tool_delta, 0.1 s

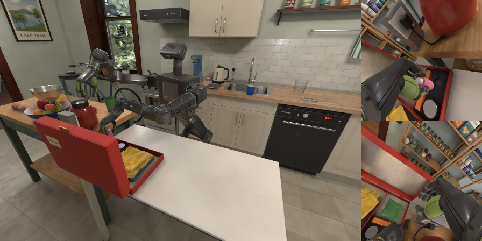R -478 272 822, -3 100 -9, -48 -10 -87, 21, tips 15 29 124, 21 65 125, 4 65 125, -12 66 121, -28 68 109. L -461 545 910, -2 100 -1, 95 2 32, 25, tips 15 -26 124, 21 -65 125, 4 -67 125, -12 -61 122, -27 -63 109. Base. Camera 1469, 0 45 89, 100 -1 0

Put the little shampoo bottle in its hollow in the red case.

R500500500500500500501t500500500i500500499m500501500r500501500l500500500 L516487507501499501485t500493499i500504499m501503498r500499500l500500500 B500500500
